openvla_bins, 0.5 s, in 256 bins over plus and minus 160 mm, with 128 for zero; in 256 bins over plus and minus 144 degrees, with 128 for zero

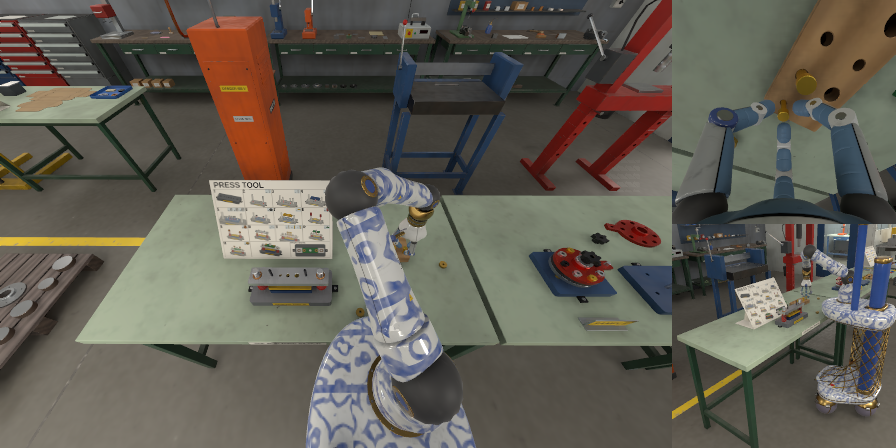R 257 86 830, 0 65 76, -1 -76 65, 25, tips 0 -20 147, 18 10 146, -18 10 146. Base. Head 0 50. Camera 1604, 0 -65 -76

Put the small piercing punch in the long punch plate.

128 128 128 128 128 128 0 128 134 128 123 126 128 132 126 128 128 128 128 128 128
